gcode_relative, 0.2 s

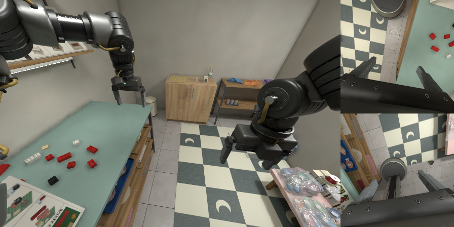R 351 -155 354, 0 0 -100, 0 -100 0, 110. L 565 277 383, 1 -1 -100, 0 100 -1, 110. Base. Head 8 36. Camera 136 36 657, 80 11 -58, 14 -99 2

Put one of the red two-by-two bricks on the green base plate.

T1 G91 G1 X-0.4 Y-0.1 Z0.1
M100 (base) -24.7 0.0 0.1
